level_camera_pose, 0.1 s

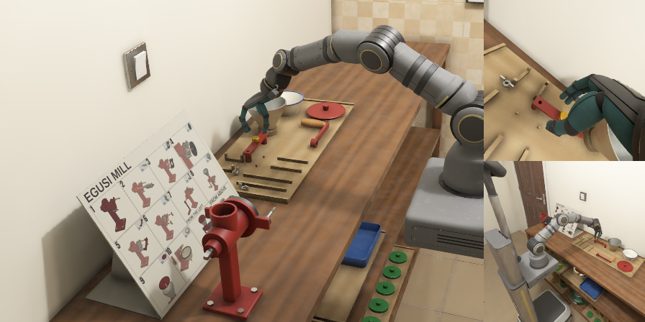R -23 806 1686, 2 99 -12, -88 7 47, 42, tips 13 12 104, 18 67 105, 4 67 105. Base. Camera 909, -4 47 88, 100 8 0
R494702672502599488412507547042t500500500i500500500m500500500 B500500500

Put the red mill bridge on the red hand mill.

R495703679500600499409500542042t500499500m499500501
